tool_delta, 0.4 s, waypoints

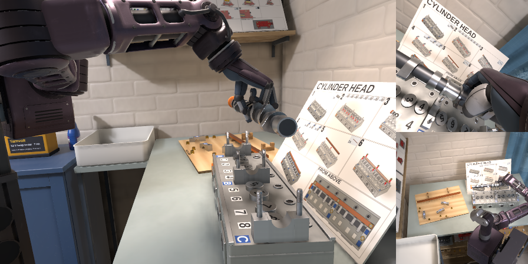R 105 83 500, 0 99 10, 100 1 -9, 4, tips 14 31 103, 18 44 104, 5 51 103, -8 36 46, -19 35 42. Base. Camera 294, -1 21 98, 100 5 0

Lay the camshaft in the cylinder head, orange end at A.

R488498508500501500496t502533480i498484491m499489494r500499501l501499500 B500500500
